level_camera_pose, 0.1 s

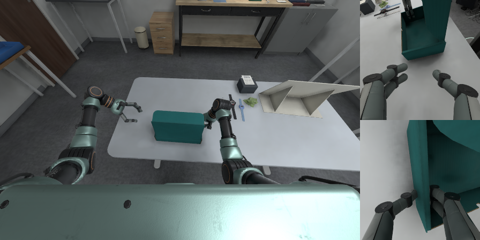R 140 702 400, -32 95 4, -94 -32 11, 3, tips 0 -12 144, 12 8 146, -12 9 146. L -260 600 416, 69 73 -1, -26 23 -94, 49, tips 0 34 146, 12 -33 147, -12 -32 147. Base. Head 0 57. Camera 741, 0 84 54, 100 0 0
R535675350468595504406468511003t500500500i500500500m500500500 L435650354569573499474523406049t500500500i500500500m500500500 B500500500 E500500

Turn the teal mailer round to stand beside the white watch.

R537676351469595508409468525000t500530481i500475486m500475486 L435650354568573499474523406050
